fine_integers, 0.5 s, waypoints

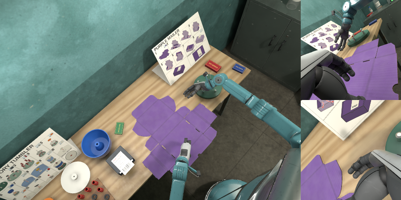R 708 -217 882, 17 95 -26, 60 -31 -73, 63, tips 15 8 124, 21 86 126, 4 86 125. L 484 27 854, 8 -32 -94, -61 73 -30, 46, tips 15 -16 124, 21 -78 125, 4 -78 125. Base. Camera 327 288 2067, 39 -24 -89, -69 -71 -11
70790,-21696,88170,-18143,-4907,-6168,6284,1534,789,12425,2099,8569,12552,424,8578,12518,48373,2747,85393,10175,-28977,5169,4623,1507,-1641,12437,2108,-7774,12508,363,-7754,12509,0,0,0

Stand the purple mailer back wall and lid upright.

70955,-19970,85183,-17871,-4628,-6643,6319,1541,791,12424,2095,8527,12551,427,8536,12521,47955,2489,81347,10299,-28986,5276,4583,1508,-1634,12442,2107,-7841,12486,368,-7743,12511,21,-3,0
